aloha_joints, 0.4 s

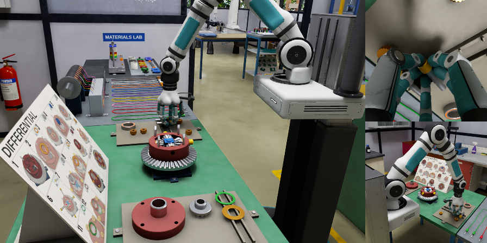R joints 15 36 114 0 30 -25, 516 -122 28, -1 0 -100, 99 17 -1, 23, tips 0 -19 145, 16 -4 146, 12 16 146, -12 15 146, -14 -4 146. Torso joints 693. Base. Camera 565 1079 513, -8 -92 -37, -100 8 2
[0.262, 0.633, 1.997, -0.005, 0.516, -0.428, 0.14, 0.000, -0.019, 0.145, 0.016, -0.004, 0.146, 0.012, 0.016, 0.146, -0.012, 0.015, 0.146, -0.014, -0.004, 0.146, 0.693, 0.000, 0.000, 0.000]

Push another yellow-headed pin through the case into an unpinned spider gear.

[0.258, 0.499, 2.014, -0.005, 0.633, -0.346, 0.05, 0.000, -0.015, 0.144, 0.008, -0.002, 0.142, 0.006, 0.009, 0.142, -0.006, 0.009, 0.142, -0.005, -0.003, 0.141, 0.693, 0.000, 0.000, 0.000]
